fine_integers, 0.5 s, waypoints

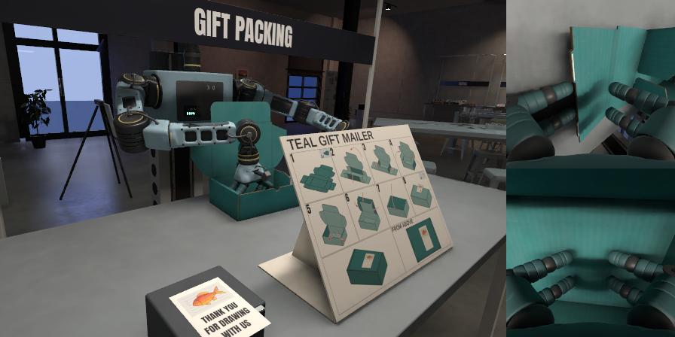R 494 -49 0, 1 9 -100, -2 -100 -9, 38, tips 19 -27 112, 19 27 111, -19 27 111, -19 -27 111. L 508 229 14, -3 -58 -81, -5 -81 58, 38, tips 19 27 112, 19 -27 111, -19 -27 111, -19 27 111. Base. Camera 1175 -595 349, -75 61 -26, 62 78 3
49389,-4879,39,-30516,369,-78,3792,1856,-2721,11178,1857,2691,11136,-1857,2694,11122,-1857,-2701,11130,50784,22854,1358,25194,-787,-229,3839,1857,2737,11165,1857,-2722,11150,-1857,-2680,11107,-1857,2705,11147,0,0,0

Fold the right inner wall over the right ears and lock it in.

49371,-4840,-763,-30357,393,2,4269,1856,-2737,11183,1857,3206,11525,-1857,3292,11621,-1857,-2699,11110,50705,20178,4439,23622,-730,-331,3854,1857,2685,11137,1857,-2788,11198,-1857,-2776,11096,-1857,2780,11145,42,10,5
